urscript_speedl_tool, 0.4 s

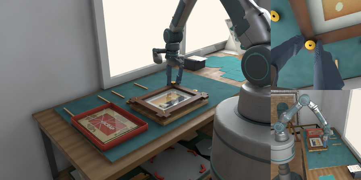R 158 486 1176, -5 100 -1, -99 -5 -13, 32. Base. Camera 557, -2 40 91, 100 6 0

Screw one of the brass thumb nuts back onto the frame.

speedl(in_tool([0.028, -0.012, -0.002, 0.00, 0.12, -2.22]), a=5)
rq_move(165)
set_base([0.000, 0.000, 0.000])
